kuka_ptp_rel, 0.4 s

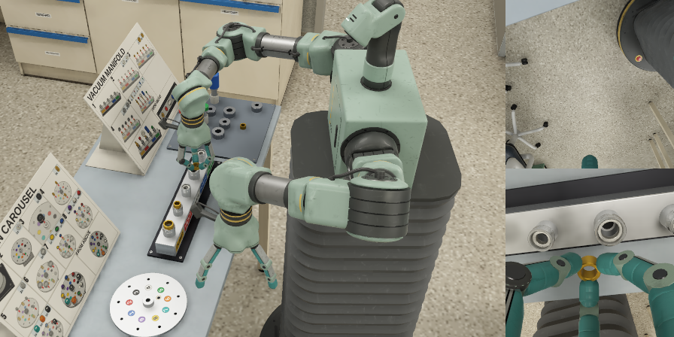R joints 77 36 -84 111 -138 112 -3, 454 -147 976, -1 0 -100, -77 -64 1, 16, tips 0 -16 146, 13 8 146, -14 8 146. L joints -9 126 11 130 -85 80 -72, 326 360 1162, 0 0 -100, 0 -100 0, 142, tips 0 82 147, 71 -41 147, -71 -41 147. Torso joints 456. Base. Camera 298 1178 2190, 0 -73 -68, -100 -1 1

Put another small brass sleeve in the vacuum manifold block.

R: PTP_REL {A1 0.28, A2 -4.68, A3 -1.00, A4 -5.39, A5 0.07, A6 -1.23, A7 -2.04}
R: GRIP(0.9)
L: PTP_REL {A1 0.06, A2 0.03, A3 0.04, A4 0.12, A5 0.01, A6 0.00, A7 0.12}
